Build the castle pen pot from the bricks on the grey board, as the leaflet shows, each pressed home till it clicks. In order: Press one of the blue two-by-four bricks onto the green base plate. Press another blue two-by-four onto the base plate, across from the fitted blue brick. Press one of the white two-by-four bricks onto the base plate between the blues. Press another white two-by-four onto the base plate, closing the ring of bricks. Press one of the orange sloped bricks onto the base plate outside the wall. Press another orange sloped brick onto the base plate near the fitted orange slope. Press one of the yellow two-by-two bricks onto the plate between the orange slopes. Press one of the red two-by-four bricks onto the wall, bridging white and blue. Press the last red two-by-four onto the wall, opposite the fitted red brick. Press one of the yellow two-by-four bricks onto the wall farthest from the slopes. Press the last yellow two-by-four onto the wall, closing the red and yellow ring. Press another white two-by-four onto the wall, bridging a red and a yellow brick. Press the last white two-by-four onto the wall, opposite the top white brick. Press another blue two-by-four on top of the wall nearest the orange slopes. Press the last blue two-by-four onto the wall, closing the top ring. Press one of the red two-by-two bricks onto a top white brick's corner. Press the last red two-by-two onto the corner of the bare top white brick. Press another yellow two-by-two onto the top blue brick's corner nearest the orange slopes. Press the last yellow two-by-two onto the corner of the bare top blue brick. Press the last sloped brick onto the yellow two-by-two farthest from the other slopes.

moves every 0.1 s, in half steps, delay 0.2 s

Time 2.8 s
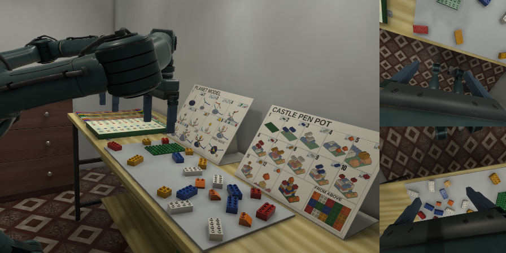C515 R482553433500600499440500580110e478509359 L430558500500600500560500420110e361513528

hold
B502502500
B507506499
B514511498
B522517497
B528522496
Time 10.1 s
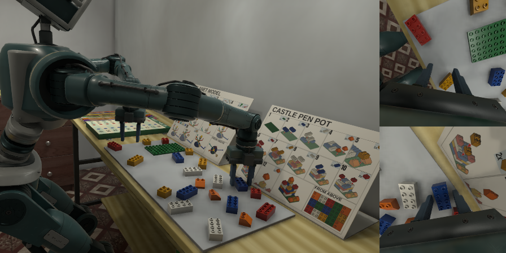C515 R550608467499600500599501516046e497532417 L447594519500600500600500502048e414525586

R500500500500500500460
R500500500500500500467
hold
hold
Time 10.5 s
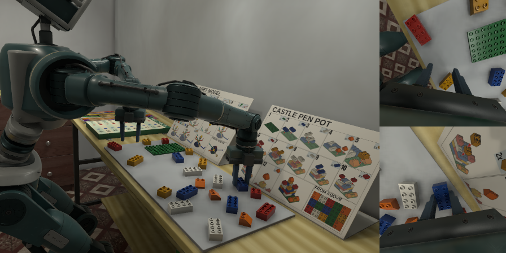C515 R550608467499600500599501516030e497532417 L447594519500600500600500502048e414525586

R500496500
R500482500
R497466503500502500500
R486456517500508500500
R468456536500516500500
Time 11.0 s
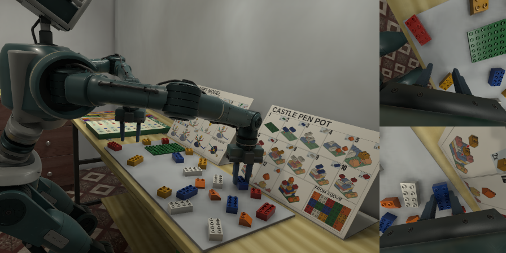C515 R549603468499600500599501514030e497531417 L447594519500600500600500502048e414525586

R451468558500526500500
R438484574499532502500e504480524
R433496580499536502500
R432500579500536500500
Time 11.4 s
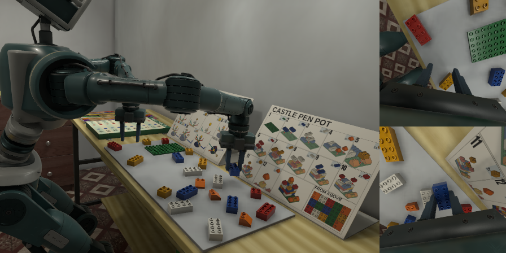C515 R540597478499600500600501498030e498527419 L447594519500600500600500502048e414525586

R432500579500536500500
R431500580502538501500
R432500579502538501500
R432500579500536500500
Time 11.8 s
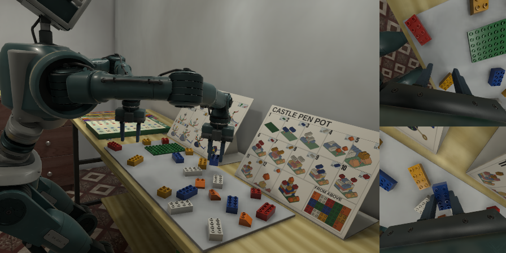C515 R523597498499600499595501467030e499525428 L447595519500600500600500502048e414525586

R432500579500536500500e501492562
R432500579500538500500e497490567
R433500580502538501500e495494567
R432500579502536501500e491498575
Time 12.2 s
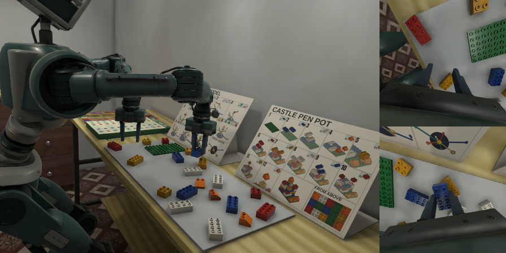C515 R509597515499600499582500443030e499524441 L447595519500600500600500502048e414525586

R432500579500536500500
R433504577500536500500
R442508569500532500500
R453512555500526500500
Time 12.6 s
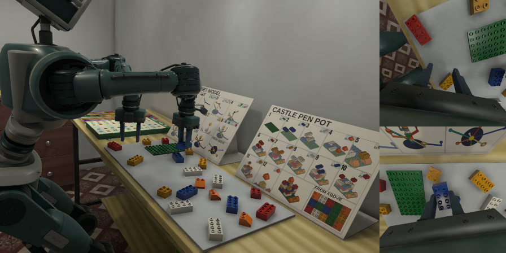C515 R496598530499600499567500426030e497524457 L447594519500600500600500502048e414525586

R465518541502518501500
R477522525502512501500
R489520514
R495514506501502498500
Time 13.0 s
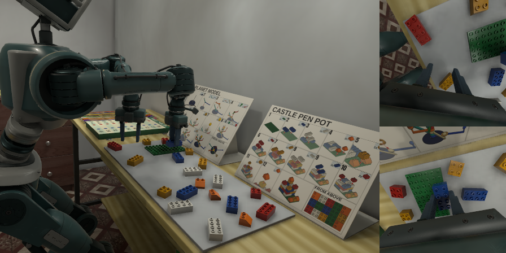C515 R488602539499600499555500416030e494526467 L447594519500600500600500502048e414525586

R500510500
R501506498
hold
hold
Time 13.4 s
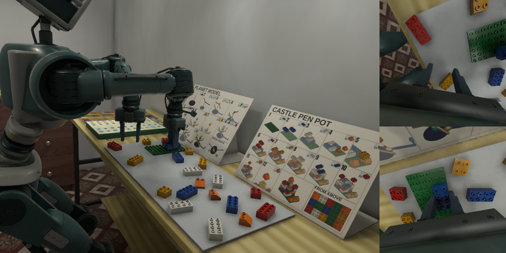C515 R488604539499600500554500416030e493527467 L447594519500600500600500502048e414525586

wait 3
R498506499
R498510499
R500512500
R500512500
R500518500
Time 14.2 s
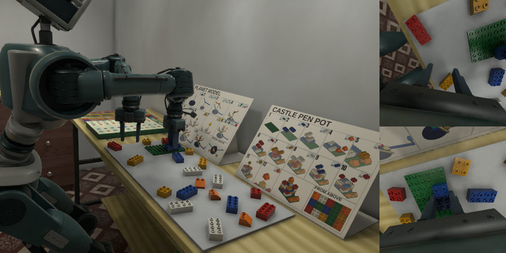C515 R487605539499600500554500416030e493528468 L447594519500600500600500502048e414525586

R500530500
R500540500498500499500
R498542499
R498544499
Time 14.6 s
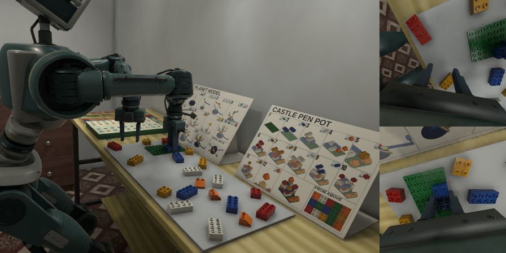C515 R487606539500600500554500416030e493529468 L446594519501600500600499502048e414525586

R500542500497500503500
R500524500
R498508499499500502500
R498502499
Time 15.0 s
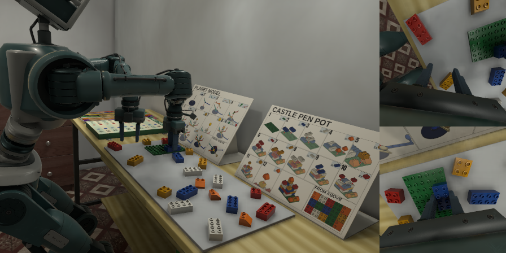C515 R488606539500600500554500416030e493529468 L446595519501600500600499502048e414525586

hold
hold
hold
R498502499500500500518
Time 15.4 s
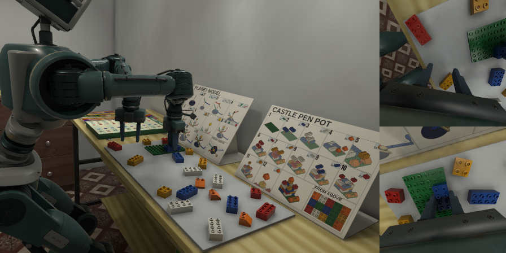C515 R487606539500600500554500416030e493529468 L447594519500600500600500502048e414525586

hold
hold
hold
R502496501
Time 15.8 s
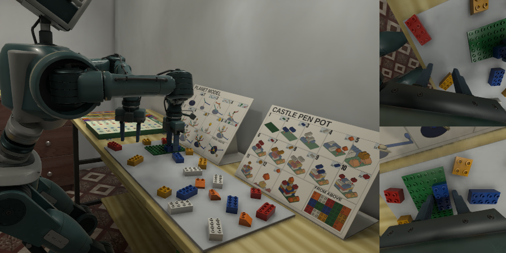C515 R487607539500600500554500416048e493529468 L447594519500600500600500502048e414525586

R502480501
R502464494
R509460466499494502500
R516468436499488502500
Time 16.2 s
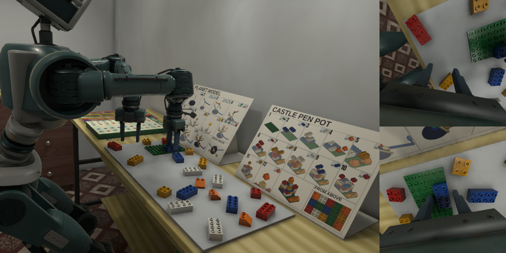C515 R488602539500600500554500416048e493527467 L447594519500600500600500502048e414525586

R523480411500482500500e524472412
R525492395500478500500
R528498389499476502500
R529500390499478502500 L503500500
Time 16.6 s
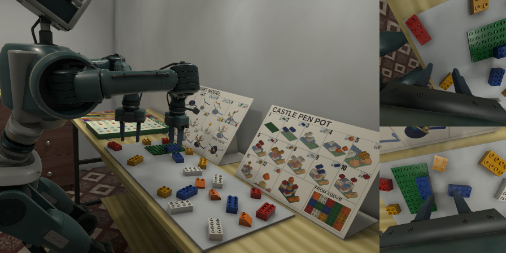C515 R492598521500600500564500423048e498522449 L447594519500600500600500502048e414525586

R528500389500478500500 L518502499500498500500
R526500390500478500500 L535506498500494500500
R529502390498476499500 L558508495500488500500
R529502390497476500500 L576510494500484500500
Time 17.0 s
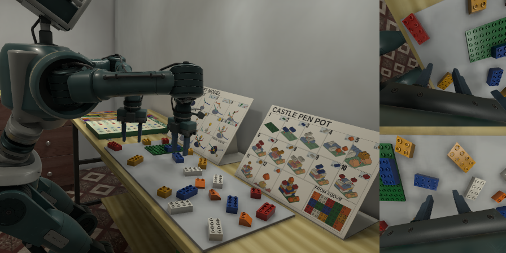C515 R498597498500600500576501435048e498522425 L450595519500600500600500504048e415525584

R528500389499478502500e467504397 L592512494500482500500
R528500389500478500500e459506398 L600514493500482500500
R526500390500478500500 L603510493500482500500
R528500389497478500500 L602508495498480499500
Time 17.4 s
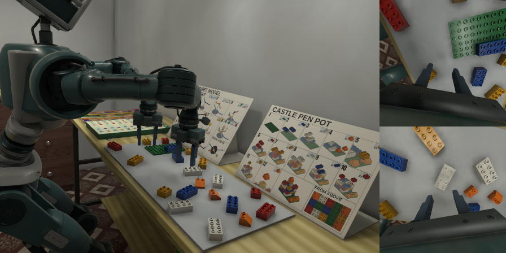C515 R504597471500600500587500451048e491523402 L472598517499600500598501518048e423529575

R528500392497478500500 L592506494500482497500e536510439
R528500392500476500500 L581506495501486498500e530508437
R528500389500476500500 L562508496501488498500e521508448
R528502389498478499500 L545512498500492497500
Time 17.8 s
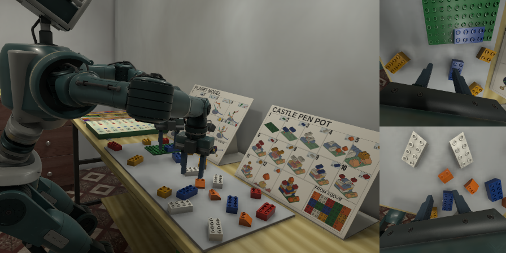C515 R510597447499600500594501466048e479528383 L490599516499600500595501530048e430532562

R528502392498478499500 L527512498500496497500
R528500389499476502500 L511512499
R528500389499476502500e445526466 L504508501500498500500
R526500390498478499500
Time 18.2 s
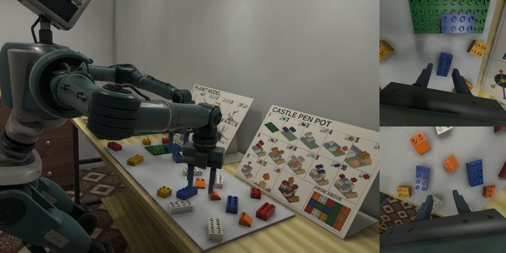C515 R516597423499600500598501483048e465533372 L495602516500600500594500533048e432534556

R525502402498480499500
R522504415498482499500 L500500500
R517510431500484500500
R514514447500488500500
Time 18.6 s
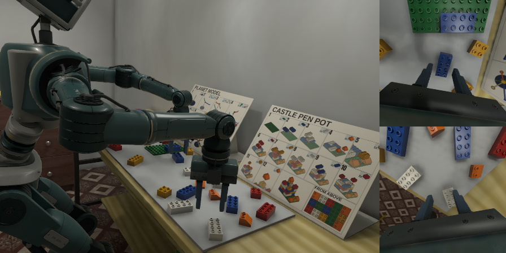C515 R521598403499600500600501497048e456536367 L495602516500600500594500534048e432534555

R509516469
R504516485497498500500
R501510496
hold
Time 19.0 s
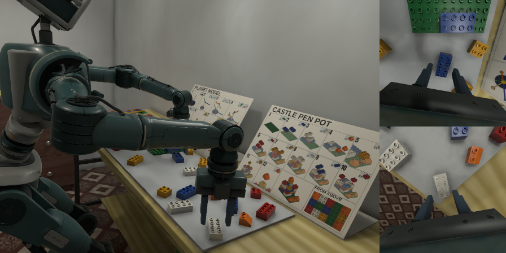C515 R522601397499600500600501501048e455537366 L495602516500600500594500534048e432534555

hold
R500500500 L500506503
L499512504501502498500
L500522503
L500528500
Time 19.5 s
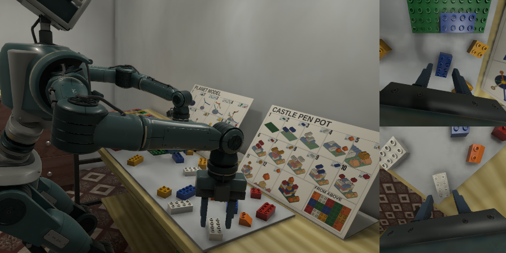C515 R522601397499600499600501501048e455536366 L495603516500600500594500533048e432535556

L500522500
L500512500
hold
hold
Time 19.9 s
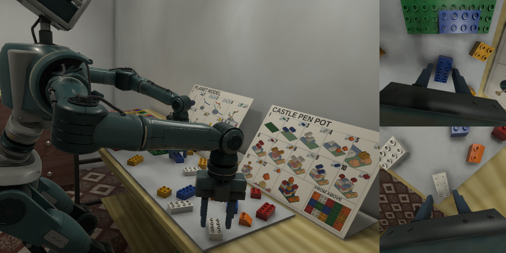C515 R522602397499600499600501501048e455536366 L495607516501600501594499533048e432538555

L500500500
hold
L500500500500500500460
L500500500500500500460
L500500500500500500460
L500500500500500500462
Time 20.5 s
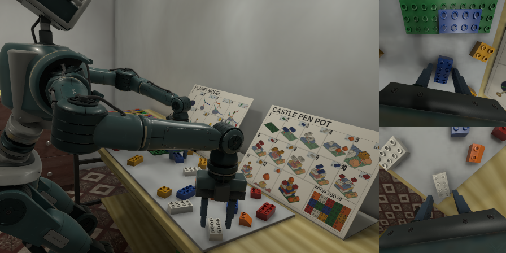C515 R522601397499600499600501501048e455536366 L495608516501600501595499533039e432538555

hold
hold
L500496500
L500482503500502500500
L498464509500508500500
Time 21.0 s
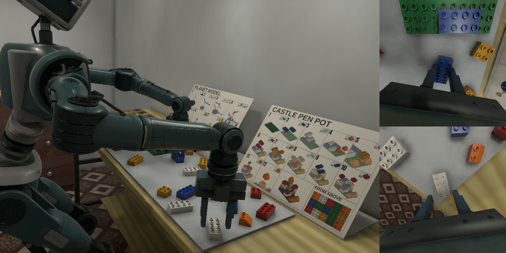C515 R522601397499600499600501501048e455536366 L495608516501600501595499533030e432538555

L493450528500526500500
L488450550500546500500
L485462567500562500500e478472557
L483478576500570503500e472478554
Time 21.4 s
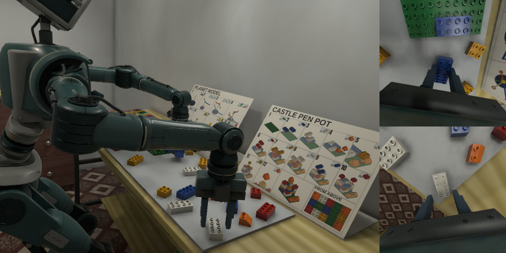C515 R522602397499600499600501501048e455536366 L494600520501600501598499520030e430533562

L482490580502574501500
L482498580500576500500
L482502580500576500500
L482506580502574501500
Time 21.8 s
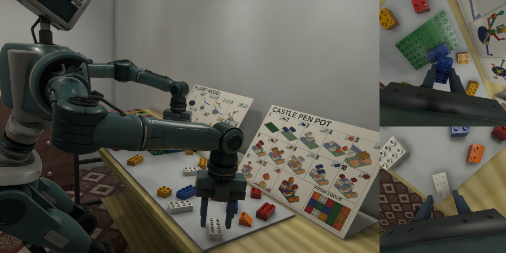C515 R522602397499600499600501501048e455536366 L490595539501600500592499461030e424530574

L482512570502568501500
L486518558500556500500e476502530
L492524539500540500500e483504517
Re500502500 L496526525500524500500
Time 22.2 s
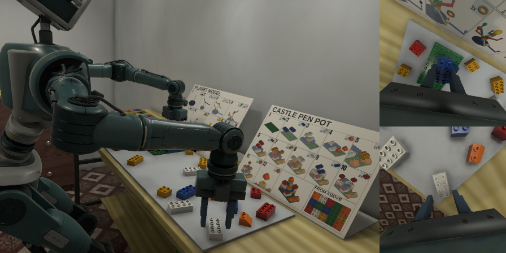C515 R522601397499600499600501501048e455537366 L487597553500600501567500426030e418532582

L497524510500510500500
L499520504
L500510500
L500506500
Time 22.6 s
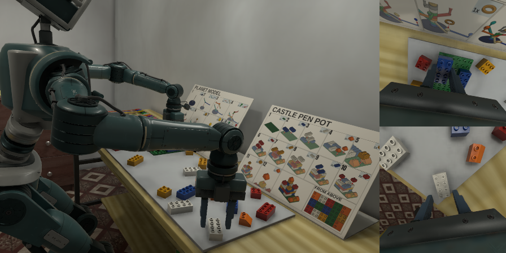C515 R522602397499600499600501501048e455537366 L486602557500600500554500416030e416534583

hold
hold
hold
hold
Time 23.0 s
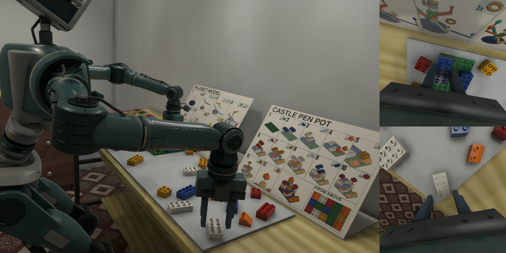C515 R522601397499600499600501501048e455537366 L486603557500600500554500416030e416535583

hold
R503516503 L502504501500502500500
R505532504 L503510500
R502530501 L503514500
R500520500 L500512500
R500510500501500498500 L500518500
